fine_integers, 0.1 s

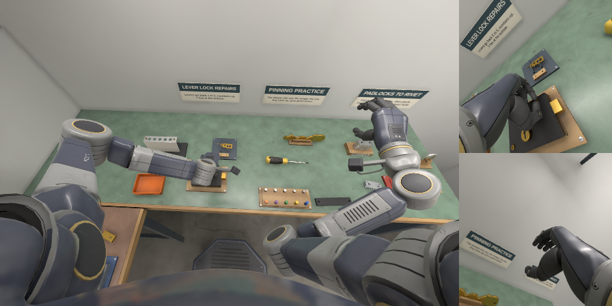R 479 -357 355, 77 -4 -64, 64 -3 77, 50, tips 15 14 124, 21 79 126, 4 79 125, -12 80 122, -28 82 109. L 452 85 36, 0 0 -100, -100 -1 0, 0, tips 18 -36 106, 19 -55 108, 7 -45 63, -10 -42 56, -22 -42 51. Base. Head 3 58. Camera 103 5 740, 53 3 -85, 5 -100 0
47925,-35747,35451,17397,16480,7673,5024,1451,1417,12446,2100,7935,12565,406,7948,12515,-1240,8009,12173,-2751,8182,10944,45151,8537,3574,-22363,22036,-29,0,1806,-3602,10573,1870,-5482,10792,658,-4490,6263,-1046,-4242,5604,-2184,-4220,5115,0,0,0,545,10121

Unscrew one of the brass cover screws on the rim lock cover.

47897,-35830,35420,17395,16479,7680,5029,1464,1385,12449,2096,7953,12566,404,7899,12540,-1243,7991,12170,-2743,8223,10869,44946,8502,3521,-27098,15853,-6,0,1886,-4422,10135,2022,-4630,10264,657,-4494,6259,-1068,-4264,5569,-2137,-4220,5115,-10,-2,3,552,10118
